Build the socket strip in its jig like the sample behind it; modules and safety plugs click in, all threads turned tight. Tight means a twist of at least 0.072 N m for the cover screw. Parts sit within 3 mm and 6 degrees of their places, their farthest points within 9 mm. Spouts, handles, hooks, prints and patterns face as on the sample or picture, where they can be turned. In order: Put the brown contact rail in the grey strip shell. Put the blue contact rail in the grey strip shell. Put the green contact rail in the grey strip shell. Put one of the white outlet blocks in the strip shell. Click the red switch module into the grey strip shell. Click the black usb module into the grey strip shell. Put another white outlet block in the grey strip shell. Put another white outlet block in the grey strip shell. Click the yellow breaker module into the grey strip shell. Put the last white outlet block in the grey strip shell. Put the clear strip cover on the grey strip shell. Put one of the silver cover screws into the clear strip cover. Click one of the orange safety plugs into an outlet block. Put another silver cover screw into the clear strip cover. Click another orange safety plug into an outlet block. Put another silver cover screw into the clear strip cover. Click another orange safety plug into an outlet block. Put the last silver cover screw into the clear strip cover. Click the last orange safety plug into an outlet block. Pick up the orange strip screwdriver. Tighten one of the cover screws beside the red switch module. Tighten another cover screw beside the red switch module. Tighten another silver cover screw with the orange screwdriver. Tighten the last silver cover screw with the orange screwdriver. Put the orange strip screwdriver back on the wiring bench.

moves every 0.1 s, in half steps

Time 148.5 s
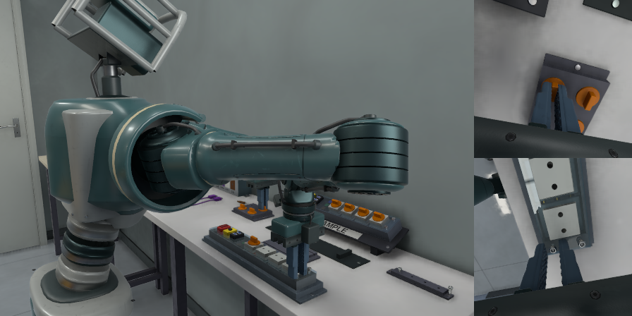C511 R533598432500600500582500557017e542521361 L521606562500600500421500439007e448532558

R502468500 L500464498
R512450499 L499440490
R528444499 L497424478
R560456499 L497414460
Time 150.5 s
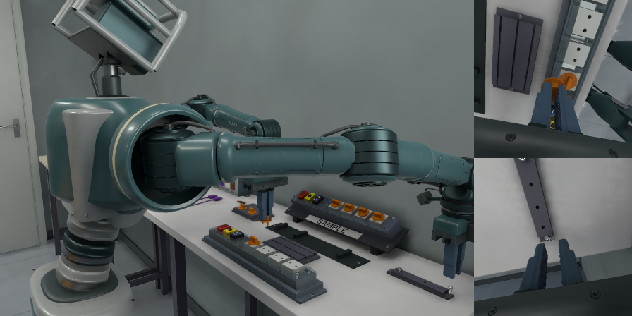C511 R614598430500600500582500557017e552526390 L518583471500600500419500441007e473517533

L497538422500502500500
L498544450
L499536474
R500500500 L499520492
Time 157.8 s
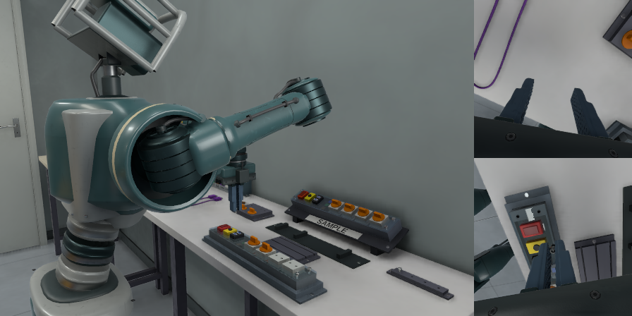C511 R498586503500600500582500557008e536508443 L465586568500600499583499444050e391522567

R457548529 L468500570500460500500
R478540515 L468500572500460500500
R493524505 L468498570500462502500
L468498570500462502500
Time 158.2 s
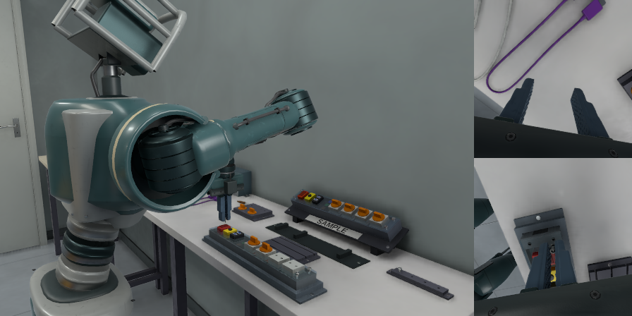C511 R491594507500600500582500557008e532513449 L458586583500600499596500471050e386524566

L468500570502460500500
L466500573502460500500e492498497
L468500570500460500500e494494497
L468500570500460500500
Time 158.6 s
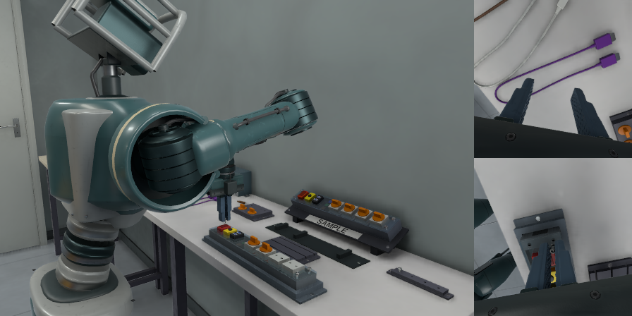C511 R491594507500600500582500557008e532513449 L450586598500600500600500500050e384524565

R500500500 L467500575500462500500
L465500579500464500500
L464500583500468500500
L464500583500476500500
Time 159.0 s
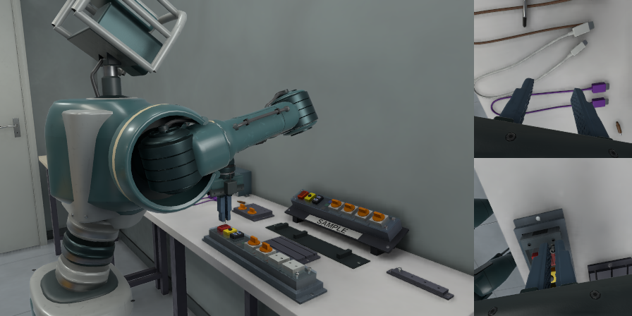C511 R491594507500600500582500557008e532513449 L442586615500600499596500526050e386524566

L468500568502486500500
L477500547502494500500
L489500524
L497500508
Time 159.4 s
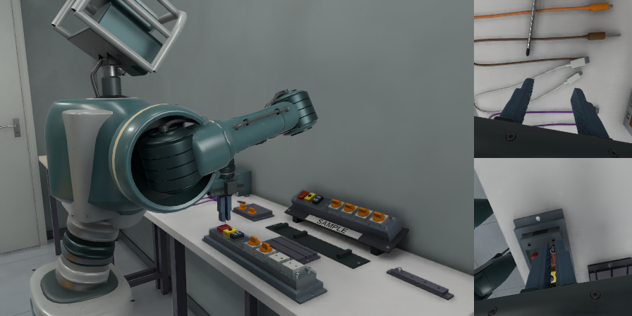C511 R491594507500600500582500557008e532513449 L437586625500600500594500533050e390524567

hold
hold
hold
R500504502500502500500
R498508504500504500500
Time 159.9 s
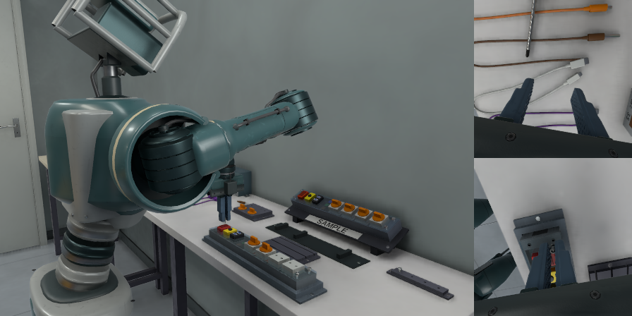C511 R491595507500600500582500557008e532514449 L437586625500600500595500533050e390524567

R498510504
R500510502
R502508500
R500506500
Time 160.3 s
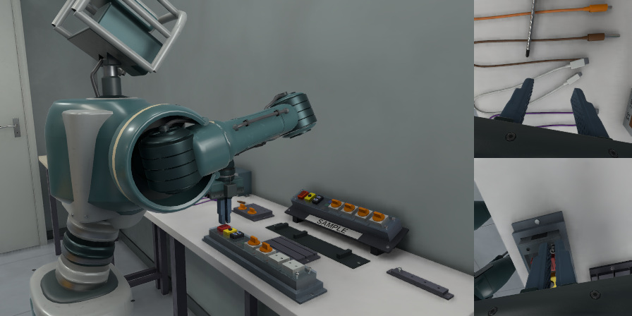C511 R491597508500600500583500556008e531515450 L437586625500600500595500533050e390524567

R500504500
R500506500
R500508500
R500510500
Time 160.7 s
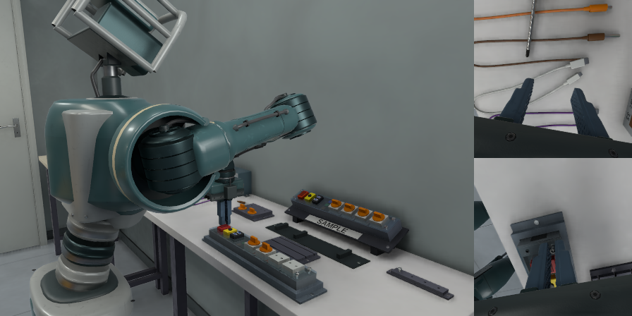C511 R491598508500600500583500556008e531516450 L437586625500600500595500533050e390524567

hold
R500500500
hold
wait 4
R500500500500500500510
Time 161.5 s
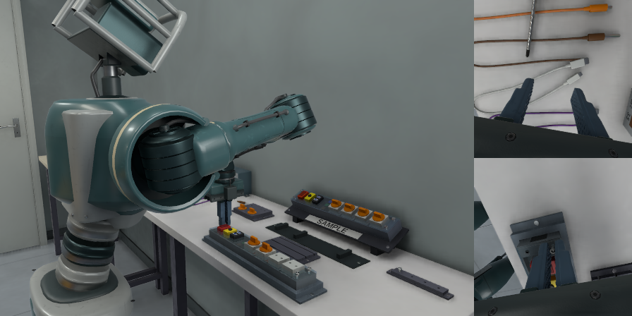C511 R491598508500600500583500556008e531516450 L437586625500600500595500533050e390524567

hold
hold
hold
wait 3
R500488500
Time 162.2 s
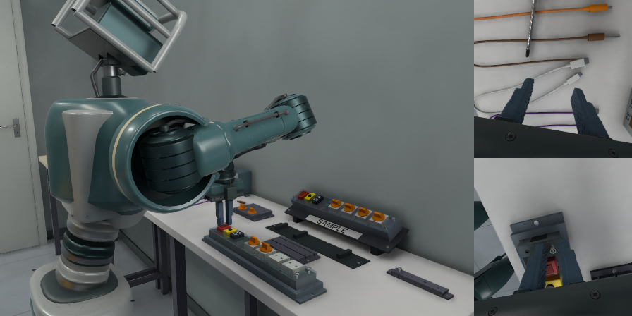C511 R491598507500600500583500556018e531516450 L437586625500600500595500533050e390524567

R500474500
R506458501
R515450504
R542454513
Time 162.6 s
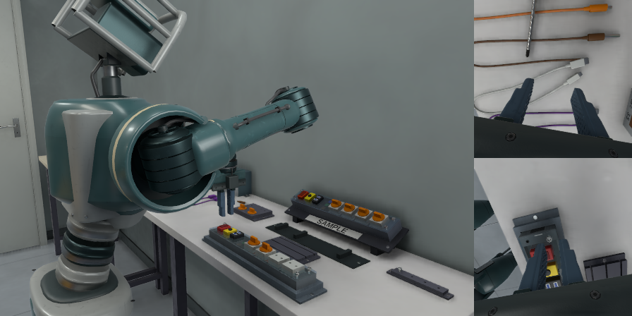C511 R493589508500600500583500556018e532512449 L437586625500600500595500533050e390524567

R571468524500502500500
R590482529
R596494531
R597498533
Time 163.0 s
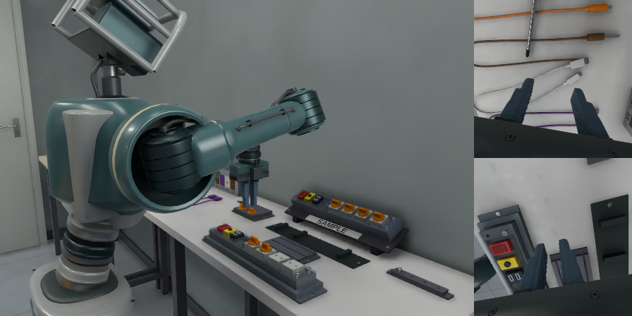C511 R513586514500600500583500555018e535513445 L437586625500600500595500533050e390524567

R599500532
R592500529
R584500526
R565500522
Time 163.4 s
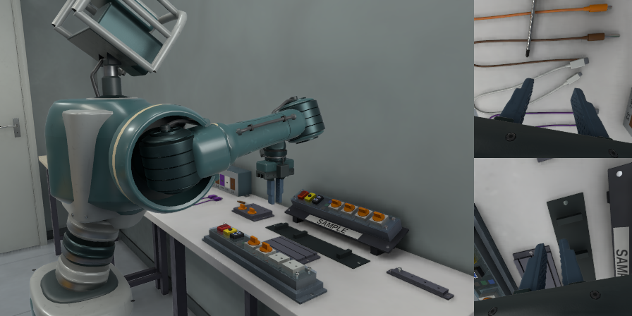C511 R531586521500600500583500555018e535517446 L437586625500600500595500533050e390524567

R544500517
R523500509
R508500503
hold
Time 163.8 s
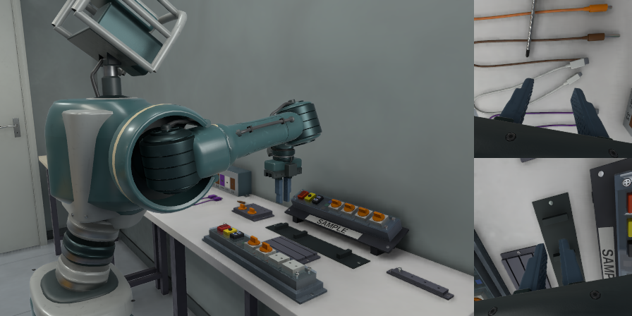C511 R536586522500600500583500555018e534519448 L437586625500600500595500533050e390524567

hold
hold
B500502500
B500508500
B500515500
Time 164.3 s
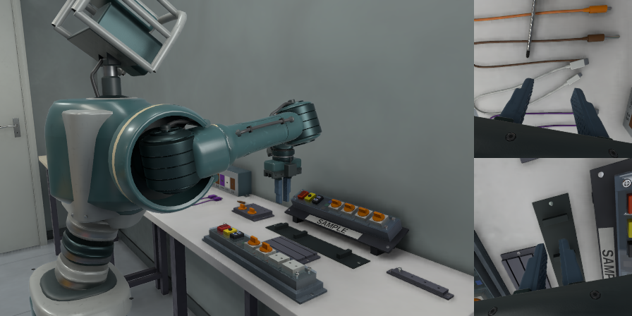C511 R535586523500600500583500555018e533519449 L437586626500600500595500533050e390524568

B500521499
B500526499
B500530499
B500533500
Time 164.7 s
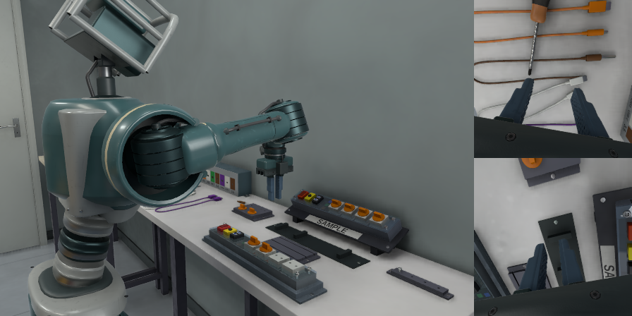C511 R529586531500600500584500555018e527519457 L431586635500600500595500532050e384524577

B499535500
B499536499
B500535499
B500532499
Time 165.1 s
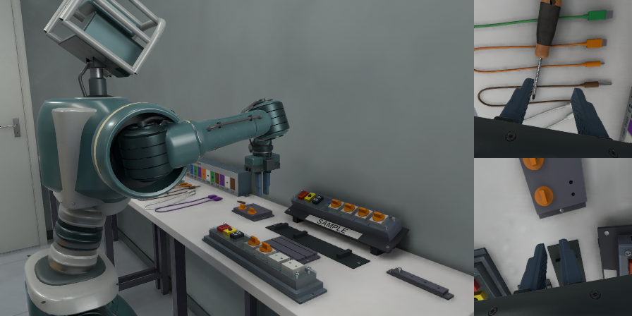C511 R520586543500600500584500555018e518519469 L422586647500600500595500532050e375524589

B500529500
B500525499
B500520499
B500514500
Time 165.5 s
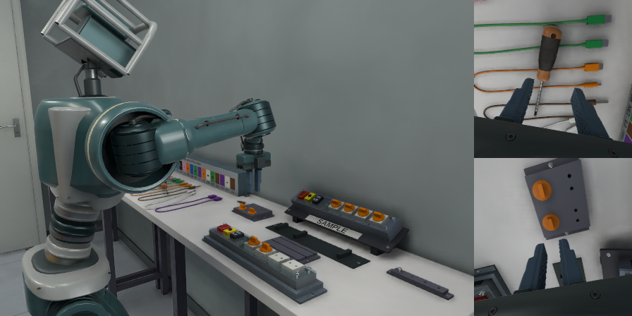C511 R514586552500600500584500555018e512519478 L416586656500600500595500532050e369524598

B500508500
hold
hold
hold
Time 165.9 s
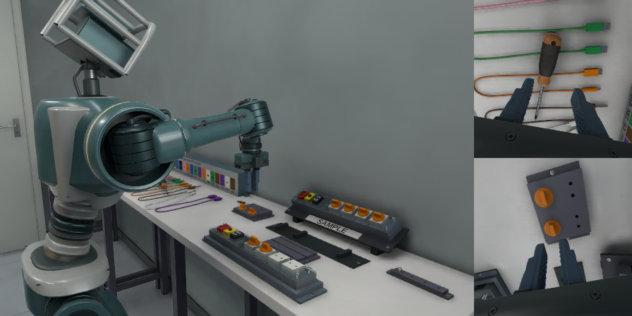C511 R513586553500600500584500555018e511519479 L415586657500600500595500532050e368524600

hold
hold
R500514500500502500500
R498528500500504500500
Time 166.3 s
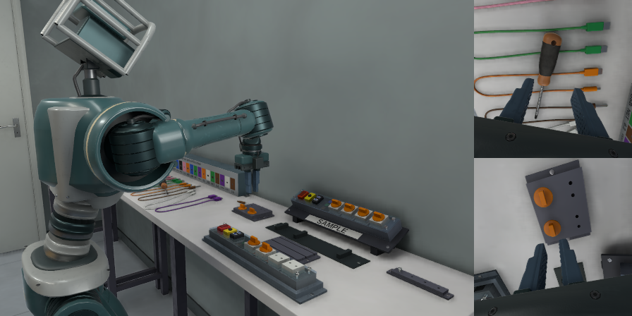C511 R513588553500600500584500554018e511519479 L415586657500600500595500532050e368524600

R498544500500506500500
R498552502500506500500
R500556502
R500554500
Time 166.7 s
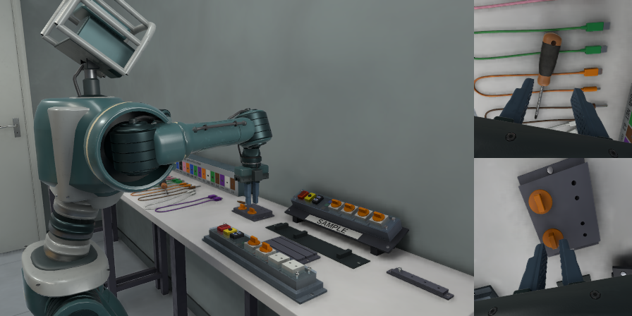C511 R513599554500600500586500551018e511525481 L415586657500600500595500532050e368524600

R500544500
R498530500
R500516500
hold
